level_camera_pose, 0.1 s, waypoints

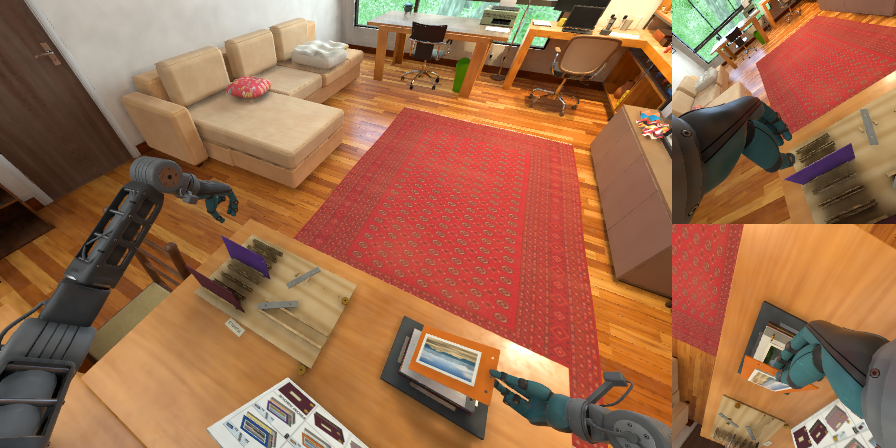R 369 671 126, -74 28 62, 24 96 -15, 0, tips 15 40 124, 24 51 125, 6 53 125, -11 43 55. L -320 536 510, -1 100 -6, -49 -6 -87, 20, tips 15 -29 124, 24 -64 125, 6 -64 125, -10 -40 66. Base. Camera 818, 0 75 66, 100 0 0
R592668281426528562524596485000t500500500i500500500m500500500r500500500 L420634377499600494451494413020t500500500i500500500m500500500r500500500 B500500500

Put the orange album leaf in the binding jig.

R593671281426528562524596485000t502517493i498493497m499494497 L420634378499600495451495413020r500500499
